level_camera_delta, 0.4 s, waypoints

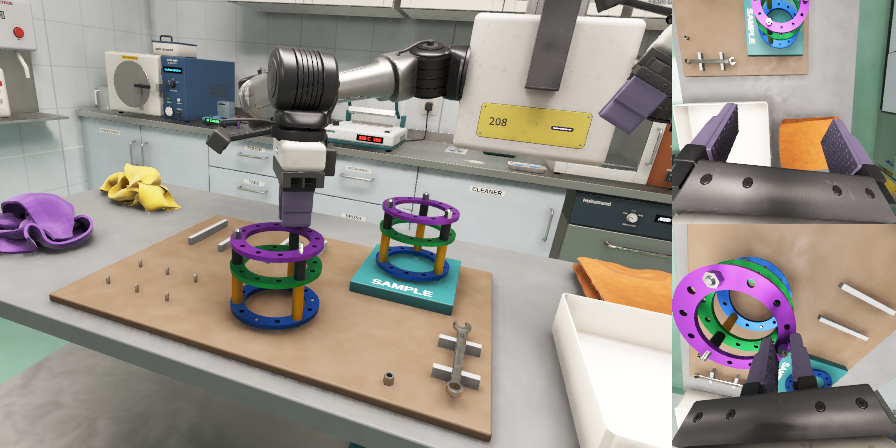R -41 187 541, 0 100 0, -26 0 97, 17. L 353 22 532, -40 89 22, 51 1 86, 94. Camera 317, 3 34 94, 100 -8 0

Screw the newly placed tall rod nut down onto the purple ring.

R500500500500400500500 L500500500
